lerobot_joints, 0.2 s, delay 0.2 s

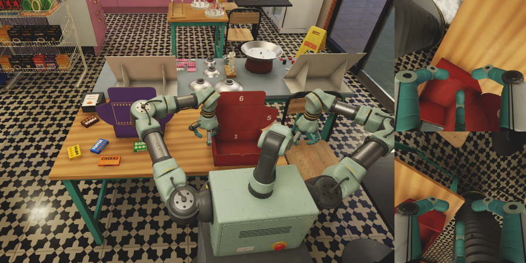R joints 121 65 -115 114 -111 107 12, 419 -355 135, -1 0 -100, -100 0 1, 46, tips 0 -31 132, 27 16 133, -27 15 132. L joints 106 24 -97 100 -109 105 102, 481 79 134, 0 0 -100, 49 87 0, 46, tips 0 31 133, 27 -16 133, -27 -16 133. Torso joints 245. Base. Camera -390 232 985, 73 -9 -67, -11 -99 1
{"right_j1.pos": 121.3, "right_j2.pos": 64.5, "right_j3.pos": -114.7, "right_j4.pos": 113.9, "right_j5.pos": -110.8, "right_j6.pos": 107.4, "right_j7.pos": 12.1, "right_grip.pos": 32, "right_thumb_x.pos": 0.0, "right_thumb_y.pos": -30.9, "right_thumb_z.pos": 132.2, "right_index_x.pos": 26.9, "right_index_y.pos": 15.7, "right_index_z.pos": 132.8, "right_middle_x.pos": -26.7, "right_middle_y.pos": 15.2, "right_middle_z.pos": 132.3, "left_j1.pos": 105.8, "left_j2.pos": 24.3, "left_j3.pos": -97.4, "left_j4.pos": 100.0, "left_j5.pos": -109.3, "left_j6.pos": 105.0, "left_j7.pos": 101.9, "left_grip.pos": 32, "left_thumb_x.pos": 0.0, "left_thumb_y.pos": 31.1, "left_thumb_z.pos": 133.0, "left_index_x.pos": 26.7, "left_index_y.pos": -15.9, "left_index_z.pos": 132.6, "left_middle_x.pos": -26.5, "left_middle_y.pos": -15.7, "left_middle_z.pos": 133.1, "t1.pos": 245.4, "forward.pos": 0.0, "left.pos": 0.0, "turn_left.pos": 0.0}

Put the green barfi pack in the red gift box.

{"right_j1.pos": 121.3, "right_j2.pos": 64.5, "right_j3.pos": -114.7, "right_j4.pos": 113.9, "right_j5.pos": -110.8, "right_j6.pos": 107.3, "right_j7.pos": 12.1, "right_grip.pos": 33, "right_thumb_x.pos": 0.0, "right_thumb_y.pos": -30.9, "right_thumb_z.pos": 132.2, "right_index_x.pos": 27.6, "right_index_y.pos": 15.9, "right_index_z.pos": 133.1, "right_middle_x.pos": -26.9, "right_middle_y.pos": 15.4, "right_middle_z.pos": 132.4, "left_j1.pos": 105.8, "left_j2.pos": 24.3, "left_j3.pos": -97.4, "left_j4.pos": 100.0, "left_j5.pos": -109.3, "left_j6.pos": 105.0, "left_j7.pos": 101.9, "left_grip.pos": 95, "left_thumb_x.pos": 0.0, "left_thumb_y.pos": 75.9, "left_thumb_z.pos": 147.7, "left_index_x.pos": 70.0, "left_index_y.pos": -40.2, "left_index_z.pos": 146.9, "left_middle_x.pos": -69.8, "left_middle_y.pos": -40.8, "left_middle_z.pos": 146.6, "t1.pos": 245.5, "forward.pos": 0.0, "left.pos": 0.1, "turn_left.pos": 0.0}
